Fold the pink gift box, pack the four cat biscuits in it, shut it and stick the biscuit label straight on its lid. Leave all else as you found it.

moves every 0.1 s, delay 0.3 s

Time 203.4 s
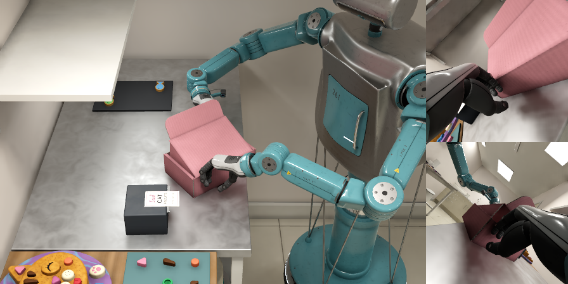C538 R504777619513571431513430430020t515529624i521564625m504564625e539751719 L501775556466594509584534459023t515473624i521434626m504434625e602747513

R524500482499507500500 L479500501494511503500
R522501480499507500500 L479500503494511503500
R519501479500509500500 L481500504492512503500
R516500479501510500500 L483500504490512502500i500499499
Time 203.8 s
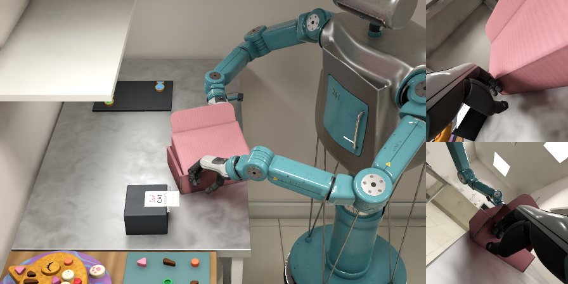C538 R514777613506571430506429430020t515529624i521564625m504564625e543751723 L492775556464593508575534444023t515473624i521434626m504434625e595743517

R513499479500509500500 L485500505489510502500
R511499480500509500500 L486500506489509502500
R509500481500508500500m500502500 L488501507490509501500
R506500485500507500500m500502501 L490500506491507501500i501499501
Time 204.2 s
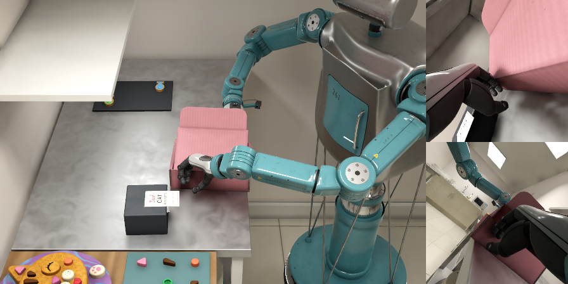C538 R521777604496571430496429429020t515529624i521564625m504564625e542750722 L484775557462592502564528428023t515473624i521434625m504434625e586740524

R503500491500504500500 L494500504495504501500
hold
hold
R500501500
